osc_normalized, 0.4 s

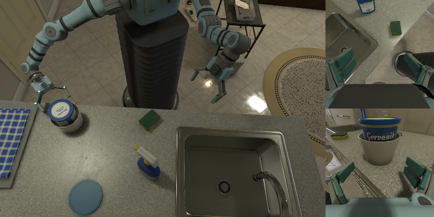R 194 -612 46, 94 20 -26, 21 -98 -1, 120. L 543 -43 248, 9 -51 -86, -98 -17 0, 120. Camera 856 -443 998, -38 26 -89, 48 87 5

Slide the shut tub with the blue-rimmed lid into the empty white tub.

done
